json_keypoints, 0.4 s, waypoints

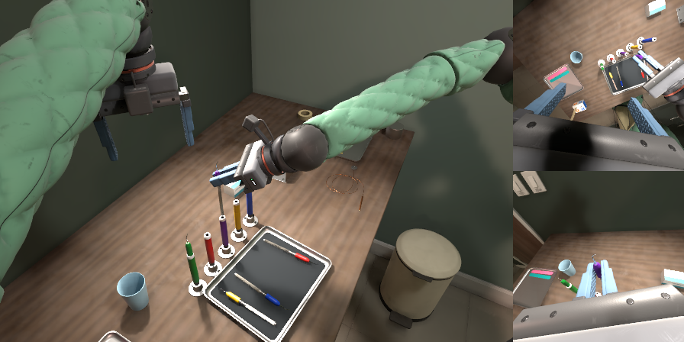R 619 448 259, 43 75 -50, 87 -50 0, 11. L 542 560 426, 0 0 -100, 0 -100 0, 110. Camera 66 532 731, 74 -23 -63, -31 -95 -2
{"right": {"points": [567.6, 357.6, 318.7, 605.9, 455.7, 259.1, 632.7, 440.3, 259.0]}, "left": {"points": [541.7, 559.5, 546.5, 541.7, 494.5, 426.5, 541.4, 624.5, 426.5]}}

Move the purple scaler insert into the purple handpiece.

{"right": {"points": [567.4, 359.0, 309.9, 610.5, 454.3, 250.1, 627.9, 444.3, 250.1]}, "left": {"points": [541.9, 559.7, 546.2, 542.0, 494.7, 426.2, 541.7, 624.7, 426.2]}}
